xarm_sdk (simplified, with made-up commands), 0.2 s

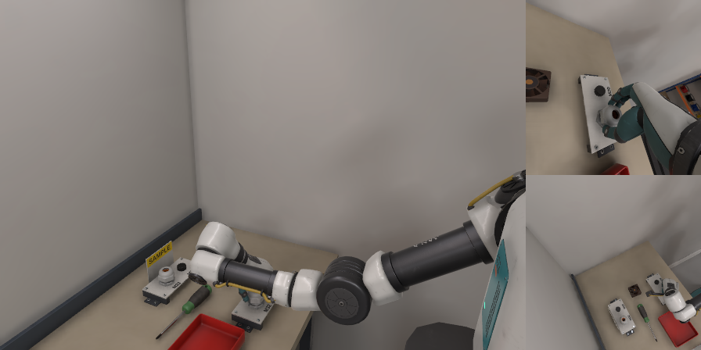R 525 -252 58, 0 0 -100, -59 -81 0, 40, tips 14 19 124, 24 74 126, 6 75 125, -10 42 56, -22 42 51. Base. Camera 147 416 693, 44 -82 -37, -88 -48 1
arm.set_servo_cartesian([524.5, -252.3, 57.6, -179.9, 0.2, -36.1])
arm.set_gripper_position(353)
arm.move_thumb(14.4, 19.4, 124.5)
arm.move_index(24.4, 73.9, 125.5)
arm.move_middle(6.2, 74.6, 125.4)
arm.move_ring(-10.0, 42.4, 56.1)
arm.move_little(-21.7, 42.2, 51.2)
base.move(0.0, 0.0, 0.0)

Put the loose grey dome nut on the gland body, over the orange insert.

arm.set_servo_cartesian([524.4, -251.8, 56.3, -179.8, 0.3, -36.2])
arm.set_gripper_position(454)
arm.move_thumb(14.4, 11.4, 124.5)
arm.move_index(24.3, 81.5, 125.5)
arm.move_middle(6.2, 82.7, 125.5)
arm.move_ring(-10.5, 41.9, 56.6)
arm.move_little(-21.1, 41.3, 51.9)
